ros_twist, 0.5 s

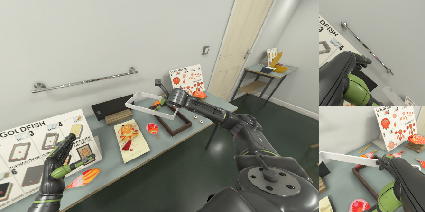R 547 -280 225, 49 36 -79, 59 -81 0, 96, tips 13 -11 122, 21 120 114, 5 113 118, -12 122 112, -29 120 90. L 423 107 255, 47 -88 10, -83 -48 -29, 96, tips 15 12 123, 21 -106 124, 4 -106 125, -13 -107 122, -28 -104 102. Base. Camera 97 -41 603, 70 -37 -60, -47 -88 0

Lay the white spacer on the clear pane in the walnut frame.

right_twist: {linear: {x: 0.030, y: -0.127, z: -0.099}, angular: {x: 0.06, y: 0.06, z: -0.65}}
right_gripper: {position: 0.096}
right_thumb: {thumb_x: 0.000, thumb_y: 0.000, thumb_z: 0.000}
right_index: {index_x: 0.000, index_y: 0.000, index_z: 0.000}
right_middle: {middle_x: 0.000, middle_y: 0.000, middle_z: 0.000}
right_ring: {ring_x: 0.000, ring_y: 0.000, ring_z: 0.000}
right_little: {little_x: 0.000, little_y: 0.000, little_z: 0.000}
left_twist: {linear: {x: 0.001, y: -0.001, z: 0.000}, angular: {x: 0.00, y: 0.00, z: 0.00}}
left_gripper: {position: 0.096}
left_thumb: {thumb_x: 0.000, thumb_y: 0.000, thumb_z: 0.000}
left_index: {index_x: 0.000, index_y: 0.000, index_z: 0.000}
left_middle: {middle_x: 0.000, middle_y: 0.000, middle_z: 0.000}
left_ring: {ring_x: 0.000, ring_y: 0.000, ring_z: 0.000}
left_little: {little_x: 0.000, little_y: 0.000, little_z: 0.000}
cmd_vel: {linear: {x: 0.000, y: 0.000}, angular: {z: 0.000}}
